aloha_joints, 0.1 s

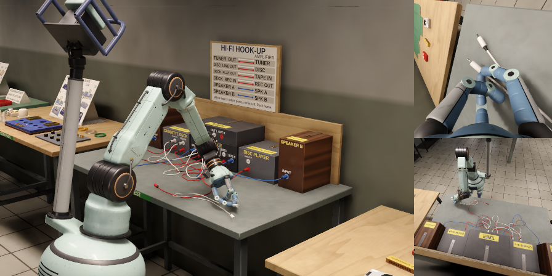R joints -8 25 110 -51 64 -35, 401 -110 30, -13 -70 -70, 14 69 -71, 13, tips 0 29 102, 7 0 142, -8 0 142. Torso joints 164. Base. Camera -931 -1426 745, 66 72 -24, 74 -68 0
[-0.144, 0.436, 1.915, -0.882, 1.122, -0.610, 0.09, 0.000, 0.029, 0.102, 0.007, 0.000, 0.142, -0.008, 0.000, 0.142, 0.164, 0.000, 0.000, 0.000]

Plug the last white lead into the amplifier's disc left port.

[-0.151, 0.401, 1.921, -0.877, 1.129, -0.636, 0.08, 0.000, 0.028, 0.102, -0.007, -0.001, 0.134, 0.006, -0.001, 0.134, 0.164, 0.000, 0.000, 0.000]
